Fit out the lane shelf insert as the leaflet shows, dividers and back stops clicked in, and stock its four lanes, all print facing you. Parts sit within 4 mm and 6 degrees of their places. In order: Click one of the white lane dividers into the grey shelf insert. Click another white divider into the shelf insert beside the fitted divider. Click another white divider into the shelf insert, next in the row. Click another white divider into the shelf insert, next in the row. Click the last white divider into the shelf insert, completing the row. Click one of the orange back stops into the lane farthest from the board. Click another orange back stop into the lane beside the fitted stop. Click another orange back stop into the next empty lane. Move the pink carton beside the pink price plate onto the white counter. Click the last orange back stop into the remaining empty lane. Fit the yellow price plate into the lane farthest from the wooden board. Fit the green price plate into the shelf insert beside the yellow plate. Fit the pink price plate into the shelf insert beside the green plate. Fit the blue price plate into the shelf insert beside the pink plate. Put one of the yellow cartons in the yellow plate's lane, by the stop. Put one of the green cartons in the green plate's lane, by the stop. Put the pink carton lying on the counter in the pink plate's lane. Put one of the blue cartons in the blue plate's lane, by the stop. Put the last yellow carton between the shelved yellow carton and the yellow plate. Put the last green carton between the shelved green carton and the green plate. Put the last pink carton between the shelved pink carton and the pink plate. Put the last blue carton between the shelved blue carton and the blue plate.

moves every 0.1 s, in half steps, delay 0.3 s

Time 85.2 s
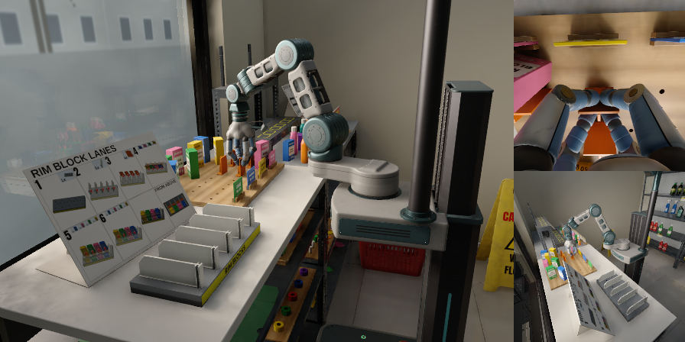C518 R480611624500600500408500460009t500487658i514500658m500515658r484500658e528512582

R500484500t500525482i465500471r538500469
R500466498
R499452486
R495442467500500502500
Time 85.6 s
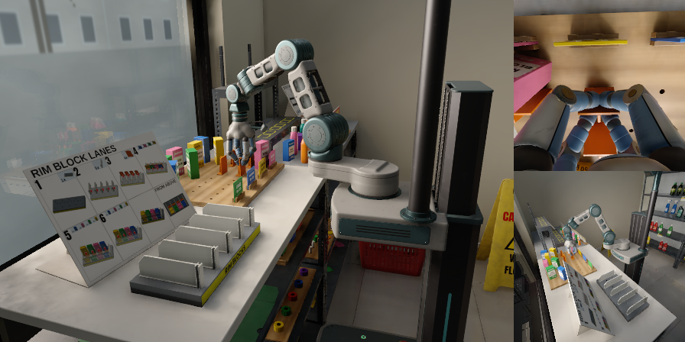C518 R480611624500600500408500460004t500490656i511500656m500512657r487500657e528512582

R490442439502500502500
R488448414502500502500
R483458400502498502500
R482468396500498502500
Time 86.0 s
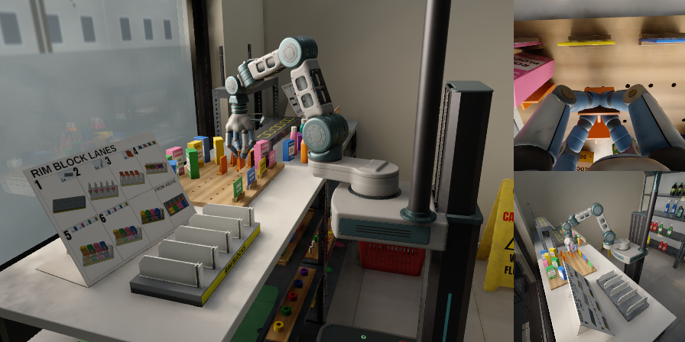C518 R480602621499600501408500460003t500490656i511500656m500512657r487500657e532510578

R482474394500500502500e518490435
R482478394500500504500
R482480392
R482484392500500502500
